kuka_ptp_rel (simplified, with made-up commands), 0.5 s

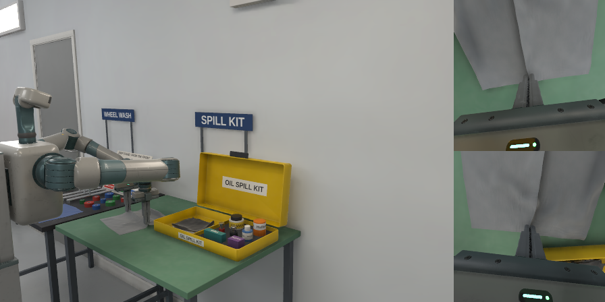R joints 85 14 -101 91 -95 78 0, 598 6 30, 0 0 -100, 98 -21 0, 2. L joints 99 36 -123 91 97 -62 -50, 651 256 31, 0 0 -100, -98 20 0, 2. Torso joints 734. Base. Camera -503 -1559 697, 73 66 -16, 67 -74 -1

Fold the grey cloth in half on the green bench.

R: PTP_REL {A1 5.48, A2 0.42, A3 3.30, A4 3.06, A5 5.07, A6 4.36, A7 3.19}
R: GRIP(0.7)
L: PTP_REL {A1 6.33, A2 1.93, A3 1.69, A4 2.26, A5 4.05, A6 -5.42, A7 -2.80}
L: GRIP(1.3)
SET_torso({t1 0.9})
